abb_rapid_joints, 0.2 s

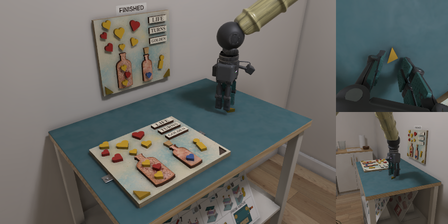R joints 143 31 30 118 -54 -54 34, 644 -183 36, 0 0 -100, -28 96 0, 38. Torso joints 462. Base. Camera 157 582 477, 63 -62 -47, -71 -70 -2
MoveAbsJ [143.2,30.6,30.2,117.6,-54.4,-53.5,34.4], vmax, fine, tool0;
g_MoveTo 37.5;
Set_torso [461.9];
Set_base [0.0,0.0,0.0];

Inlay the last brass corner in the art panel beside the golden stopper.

MoveAbsJ [142.4,30.7,30.1,117.8,-55.4,-52.9,35.1], vmax, fine, tool0;
g_MoveTo 34.7;
